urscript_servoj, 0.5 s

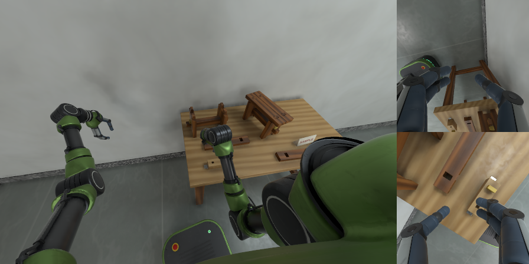R joints 1 -1 131 9 -87 149, 491 -242 915, 12 -21 -97, -88 -47 -1, 48, tips 0 -33 146, 12 32 147, -12 32 147. L joints 12 48 59 33 -78 144, 766 290 939, -4 -15 -99, 88 -47 4, 44, tips 0 31 146, 12 -29 147, -12 -31 147. Torso joints 577. Base. Camera 106 -26 1578, 59 -22 -78, -35 -94 0
servoj([0.0223, -0.0237, 2.2830, 0.1537, -1.5264, 2.5943]) # right
rq_move(158) # right
set_thumb([0.000, -0.033, 0.146]) # right
set_index([0.012, 0.032, 0.147]) # right
set_middle([-0.012, 0.032, 0.147]) # right
servoj([0.2137, 0.8377, 1.0238, 0.5693, -1.3575, 2.5103]) # left
rq_move(167) # left
set_thumb([0.000, 0.031, 0.146]) # left
set_index([0.012, -0.029, 0.147]) # left
set_middle([-0.012, -0.031, 0.147]) # left
set_torso([0.577])
set_base([0.000, 0.000, 0.0000])

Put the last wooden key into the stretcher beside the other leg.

servoj([0.4718, -0.0978, 2.2204, 0.4404, -1.5509, 2.7678]) # right
servoj([0.2137, 0.8386, 1.0215, 0.5691, -1.3566, 2.5097]) # left
rq_move(166) # left
set_middle([-0.012, -0.030, 0.147]) # left
set_base([0.000, 0.000, -0.0001])
